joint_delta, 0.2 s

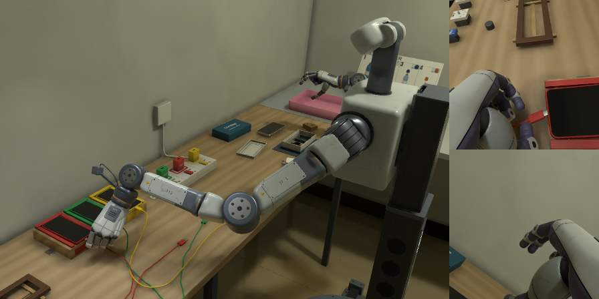R joints -21 42 53 114 90 -48 -32, 458 -521 221, 70 11 -70, 70 10 71, 69, tips 15 5 124, 23 88 126, 6 89 125, -10 40 66, -22 40 59. L joints 41 47 -19 62 14 -83 108, 615 639 40, 41 2 -91, 30 -95 11, 8, tips 18 -30 106, 18 -64 108, 7 -43 75, -10 -40 66, -22 -39 59. Torso joints 655. Base. Camera -246 1421 894, 45 -78 -44, -85 -52 5

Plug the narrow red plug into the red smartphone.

R500500500500500500500499t499501500m500501500r500500500l500500500 L476499506530475494557499t500500500i500501500m500500500r500500500l501500500
